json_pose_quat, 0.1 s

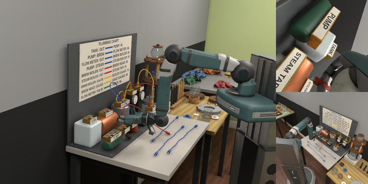R 579 -312 131, 42 -90 -13, 91 41 11, 0, tips 17 36 105, 18 58 108, 6 45 63. Base. Camera 965 1376 777, -26 -93 -27, -97 25 6
{"arm": {"position": [0.579, -0.312, 0.131], "rotation": [0.574, 0.437, 0.613, -0.323], "gripper": 0.000, "thumb": [0.017, 0.036, 0.105], "index": [0.018, 0.058, 0.108], "middle": [0.006, 0.045, 0.063]}, "base": [0.000, 0.000, 0.000]}

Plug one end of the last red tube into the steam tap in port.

{"arm": {"position": [0.575, -0.317, 0.118], "rotation": [0.575, 0.439, 0.609, -0.325], "thumb": [0.019, 0.055, 0.094], "index": [0.022, 0.039, 0.095]}}
